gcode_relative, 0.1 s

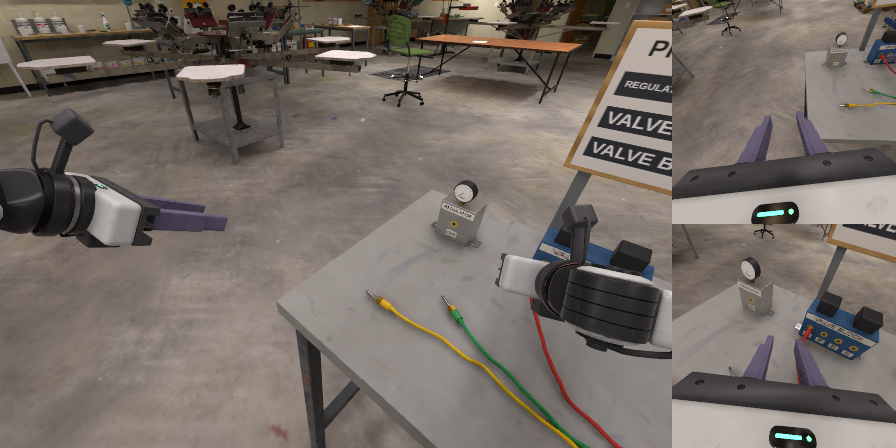R 561 -291 108, 78 -23 -59, -28 -96 0, 39. L 536 241 210, 71 -41 -57, -50 -87 0, 45. Base. Camera 157 7 490, 80 6 -60, 7 -100 0

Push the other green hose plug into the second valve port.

T1 G91 G1 X-5.8 Y9.9 Z-2.4 A-0.1 B0.0 C3.9 S38.9
